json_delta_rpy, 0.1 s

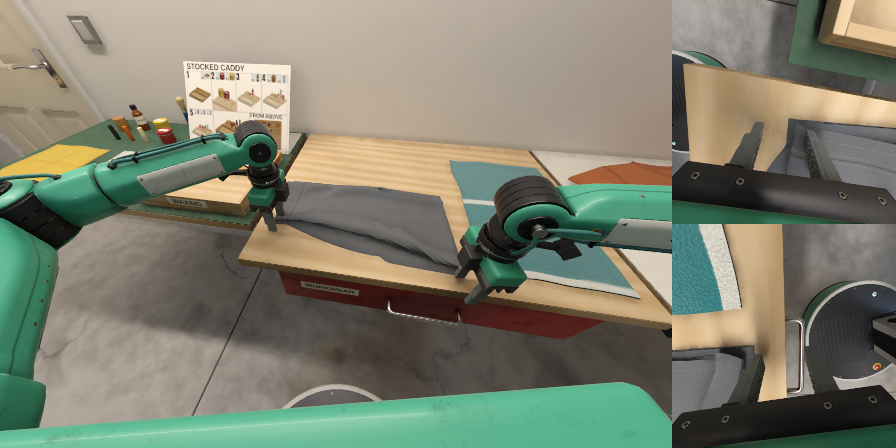R 348 -286 173, -1 0 -100, -100 8 1, 48. L 567 125 175, 1 0 -100, 97 -23 1, 49. Base. Camera 135 -6 587, 70 -4 -71, -6 -100 0

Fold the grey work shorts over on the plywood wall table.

{"right": {"position": {"x": -1.1, "y": -0.2, "z": -0.2}, "rotation": {"roll": -0.5, "pitch": 0.1, "yaw": 0.3}}, "left": {"position": {"x": -1.9, "y": -0.3, "z": -0.6}}}
